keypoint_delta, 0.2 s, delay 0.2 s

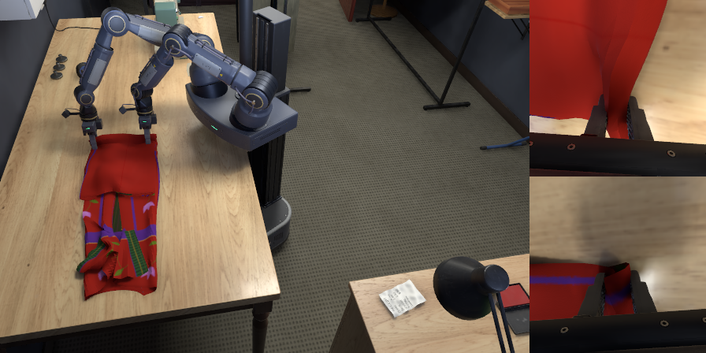R -678 1164 1321, -1 98 -18, -18 17 97, 27. L -461 1163 1358, 1 96 -27, -18 26 95, 20. Base. Camera 1980, 3 71 70, 100 -4 0

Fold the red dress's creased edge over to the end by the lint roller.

R501508501502494494509494459 L502504493504497487501501506 B500500500
